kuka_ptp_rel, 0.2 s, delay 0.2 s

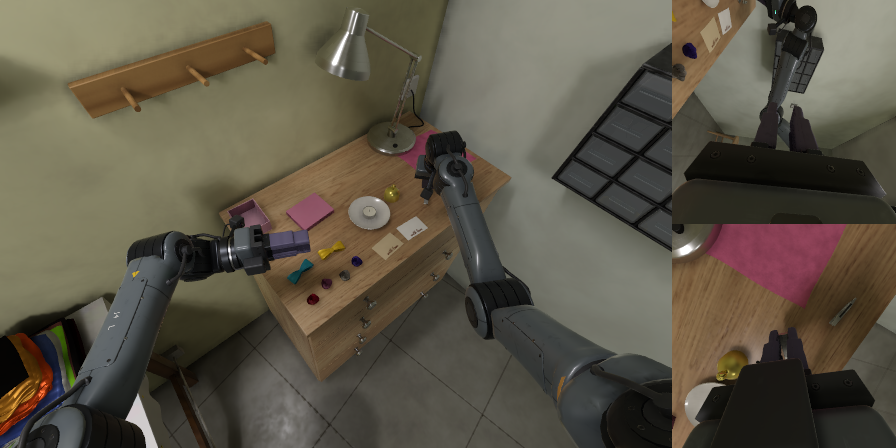R joints 27 24 23 70 1 -85 19, 555 -639 49, 21 -30 -93, -77 -64 4, 13. L joints 71 -8 -83 28 -55 71 -69, 518 -190 201, -43 -90 0, 0 0 100, 20. Torso joints 418. Base. Head -37 55. Camera 218 -44 722, 46 -35 -81, -60 -80 0

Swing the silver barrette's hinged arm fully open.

R: PTP_REL {A1 -5.30, A2 -1.02, A3 -0.37, A4 7.62, A5 0.99, A6 5.37, A7 0.58}
R: GRIP(0.0)
L: PTP_REL {A1 0.02, A2 -0.04, A3 -0.05, A4 -0.05, A5 0.07, A6 0.05, A7 0.05}
